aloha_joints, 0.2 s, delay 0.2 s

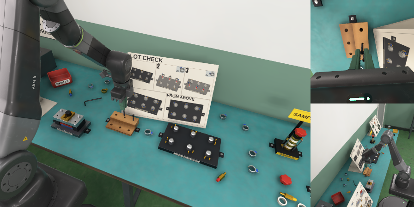R joints 3 41 95 0 44 -93, 515 -86 104, 0 0 -100, 100 1 0, 9. Torso joints 482. Base. Camera -40 -415 716, 70 23 -68, 36 -93 5
[0.046, 0.710, 1.663, -0.001, 0.766, -1.626, 0.08, 0.482, 0.000, 0.000, 0.000]

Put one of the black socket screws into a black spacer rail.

[-0.041, 0.585, 1.713, -0.002, 0.840, -1.548, 0.00, 0.482, 0.000, 0.000, 0.000]
